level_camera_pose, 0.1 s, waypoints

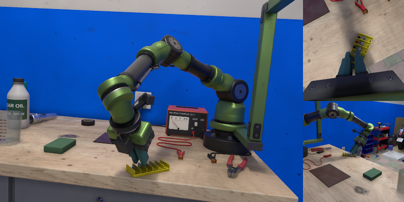R -13 219 610, 26 79 55, 90 1 -43, 13. Camera 1157, 1 11 99, 100 -7 0
R497555402526579555590501457013

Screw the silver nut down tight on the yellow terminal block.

R496555402505579561600500492013
